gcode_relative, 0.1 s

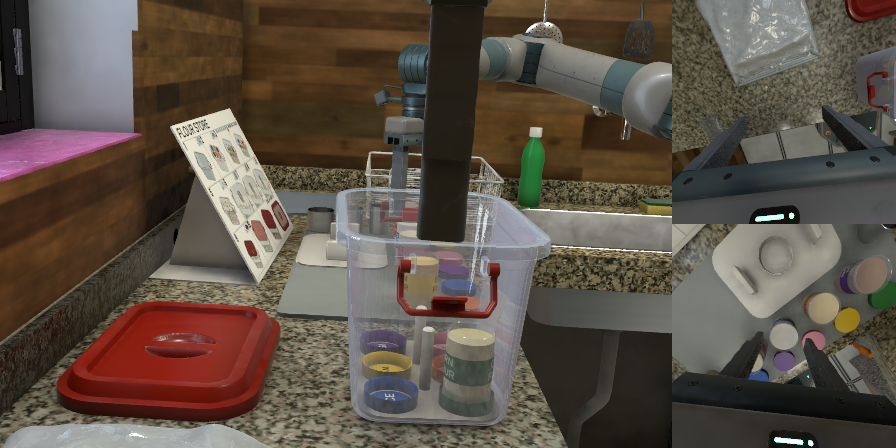R 523 -330 121, 0 0 -100, -64 -77 0, 70. L 480 555 310, 0 0 -100, 0 -100 0, 128. Base. Camera 485 1005 392, 13 -96 -23, -99 -14 4

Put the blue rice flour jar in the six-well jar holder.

T1 G91 G1 X0.5 Y-0.6 Z-4.1
